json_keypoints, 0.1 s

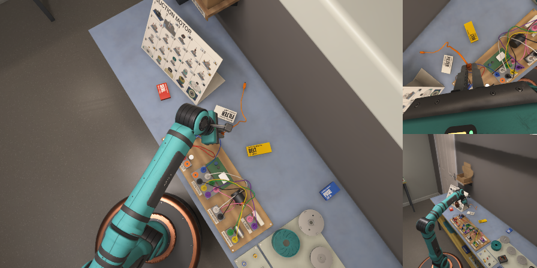R 621 -33 254, 26 -36 -90, -81 -59 0, 11. Base. Camera 387 -119 1268, 19 14 -97, 56 -83 -1
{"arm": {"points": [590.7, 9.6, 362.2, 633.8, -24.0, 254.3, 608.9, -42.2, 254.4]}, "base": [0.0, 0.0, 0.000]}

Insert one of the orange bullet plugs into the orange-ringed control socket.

{"arm": {"points": [509.0, 24.7, 321.3, 557.6, -16.1, 218.9, 542.5, -29.3, 219.0]}, "base": [0.0, 0.1, 0.000]}
